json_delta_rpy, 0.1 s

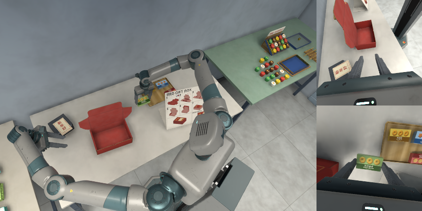R 610 -310 121, 0 -1 -100, -37 -93 1, 97. L 704 283 224, -28 -55 -79, -89 46 0, 46. Base. Camera 68 442 1438, 27 -50 -83, -77 -62 12

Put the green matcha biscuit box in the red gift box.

{"right": {"position": {"x": -16.4, "y": 16.2, "z": 0.4}, "rotation": {"roll": -0.1, "pitch": -0.1, "yaw": -0.3}, "grip": 0.75}}
